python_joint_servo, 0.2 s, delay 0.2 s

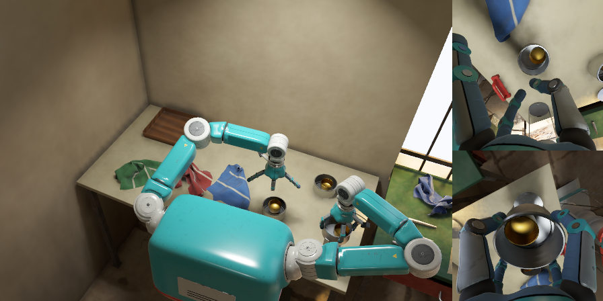R joints 93 105 -69 140 -65 89 131, 285 -344 202, 0 -1 -100, -27 96 -1, 92, tips 0 -49 123, 53 0 123, 0 56 124, -53 0 123. L joints 117 19 -81 81 -68 85 95, 397 -73 198, 0 0 -100, 98 18 0, 13, tips 0 13 123, 96 0 109, 0 -13 123, -96 0 109. Torso joints 334. Base. Camera -667 -269 1460, 66 24 -71, 35 -94 0
right.servo_j([1.625, 1.831, -1.196, 2.449, -1.129, 1.551, 2.282])
right.gripper.move(0.092)
right.move_thumb(0.000, -0.049, 0.123)
right.move_index(0.053, 0.000, 0.123)
right.move_middle(0.000, 0.056, 0.124)
right.move_ring(-0.053, 0.000, 0.123)
left.servo_j([2.034, 0.329, -1.419, 1.416, -1.179, 1.478, 1.659])
left.gripper.move(0.013)
left.move_thumb(0.000, 0.013, 0.123)
left.move_index(0.096, 0.000, 0.109)
left.move_middle(0.000, -0.013, 0.123)
left.move_ring(-0.096, 0.000, 0.109)
torso.move(0.334)
base.move(0.000, 0.000, 0.000)

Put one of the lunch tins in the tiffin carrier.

right.servo_j([1.601, 1.830, -1.209, 2.463, -1.158, 1.525, 2.287])
right.gripper.move(0.077)
right.move_thumb(0.000, -0.027, 0.119)
right.move_index(0.017, -0.002, 0.116)
right.move_middle(0.000, 0.020, 0.119)
right.move_ring(-0.017, -0.002, 0.116)
left.gripper.move(0.012)
left.move_thumb(0.000, 0.012, 0.123)
left.move_ring(-0.096, 0.000, 0.108)
